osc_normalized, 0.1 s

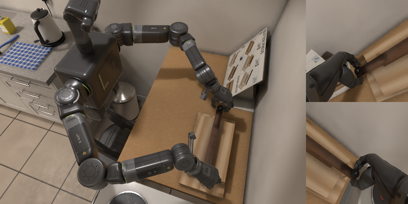R 622 -283 147, -1 0 -100, 100 6 -1, 39, tips 15 20 124, 24 74 125, 6 74 126, -10 40 64, -22 39 59. L 622 77 147, 0 0 -100, -100 -1 0, 39, tips 15 -20 124, 24 -73 125, 6 -74 125, -10 -41 65, -21 -39 60. Base. Camera 561 -573 1045, -25 53 -81, 94 34 -6

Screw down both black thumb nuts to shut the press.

[0.000, 0.000, 0.000, 0.002, 0.000, 0.243, 0.19, 0.000, 0.000, 0.000, 0.000, 0.000, 0.000, 0.000, 0.000, 0.000, 0.000, 0.000, 0.000, 0.000, 0.000, 0.000, 0.000, -0.003, 0.000, 0.005, -0.002, 0.257, 0.19, 0.000, 0.000, 0.000, 0.000, 0.000, 0.000, 0.000, 0.000, 0.000, 0.000, 0.000, 0.000, 0.000, 0.000, 0.000, 0.000, 0.000, 0.000]
